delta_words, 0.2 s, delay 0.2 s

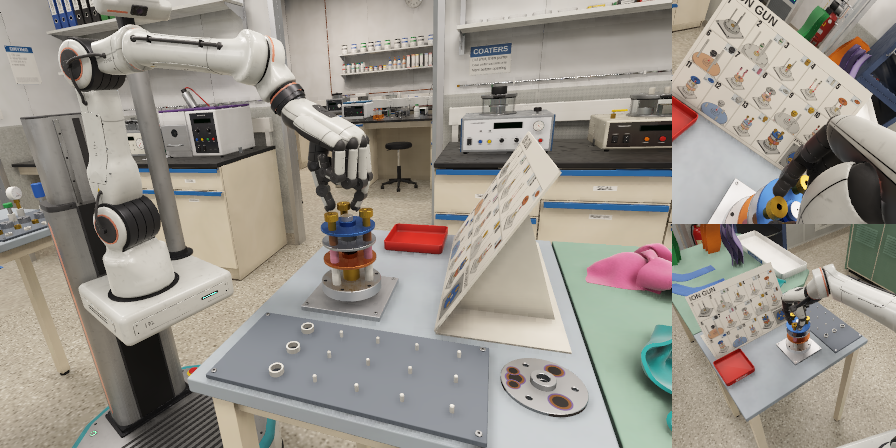R -2 197 699, 0 100 -1, 93 0 -36, 13, tips 17 42 177, 26 90 179, 10 63 99, -14 58 88, -31 58 79. Base. Camera 373, -2 33 94, 100 7 0

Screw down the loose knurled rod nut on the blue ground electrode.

R right 0 close 13t490514499i510487498m500500500r500500499l500500500 B500500500
